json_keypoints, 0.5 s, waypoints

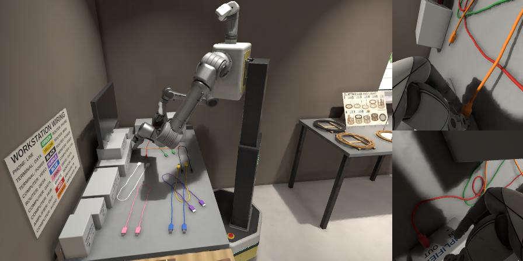R 644 -171 116, 71 -16 -68, -41 69 -59, 14, tips 15 29 134, 16 73 136, 7 47 80, -11 43 71. L 619 191 39, 52 26 -82, -43 90 1, 0, tips 17 -40 133, 17 -62 136, 7 -48 68, -11 -47 60. Base. Camera -208 1281 776, 30 -85 -42, -94 -34 1
{"right": {"points": [557.9, -152.5, 197.5, 650.6, -183.1, 125.7, 636.5, -159.3, 105.5], "thumb": [15.0, 29.3, 134.4], "index": [16.1, 72.6, 136.0], "middle": [6.9, 47.0, 80.0], "ring": [-10.7, 43.3, 70.8]}, "left": {"points": [556.5, 160.6, 136.7, 614.3, 200.3, 38.8, 623.0, 182.3, 38.6], "thumb": [16.9, -40.5, 133.5], "index": [17.4, -61.9, 135.6], "middle": [6.7, -48.3, 67.8], "ring": [-10.8, -46.6, 59.6]}, "base": [0.0, 0.0, 0.000]}

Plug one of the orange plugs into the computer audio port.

{"right": {"points": [557.5, -152.8, 197.7, 650.3, -183.3, 126.0, 636.1, -159.4, 105.7], "thumb": [14.8, 28.9, 134.3], "index": [16.4, 71.7, 135.9], "middle": [6.7, 47.2, 79.7], "ring": [-10.7, 43.7, 70.4]}, "left": {"points": [562.7, 165.0, 135.3, 622.7, 205.8, 39.2, 631.3, 187.8, 39.0], "thumb": [18.9, -66.8, 121.9], "index": [22.5, -33.6, 121.6], "middle": [6.6, -48.9, 67.4], "ring": [-10.8, -46.6, 60.0]}, "base": [-0.1, 0.0, 0.000]}
